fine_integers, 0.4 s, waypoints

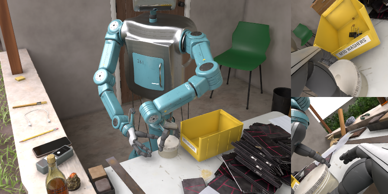R 475 242 40, -27 95 -17, 96 28 0, 96, tips 15 -12 123, 21 106 124, 4 106 125. L 446 308 57, 0 0 -100, 99 -17 0, 88, tips 14 4 125, 21 -98 125, 4 -99 125. Camera 1339 801 816, -73 -50 -46, -56 83 -1
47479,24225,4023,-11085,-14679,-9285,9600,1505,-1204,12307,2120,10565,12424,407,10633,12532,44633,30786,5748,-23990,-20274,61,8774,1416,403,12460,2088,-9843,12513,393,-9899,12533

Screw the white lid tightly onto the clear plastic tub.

47520,24282,4006,-11093,-14684,-9277,9600,1500,-1198,12309,2123,10560,12426,403,10630,12534,45602,29358,6938,-24176,-20154,53,7296,1616,-1600,12661,2074,-8331,12708,402,-9503,12566
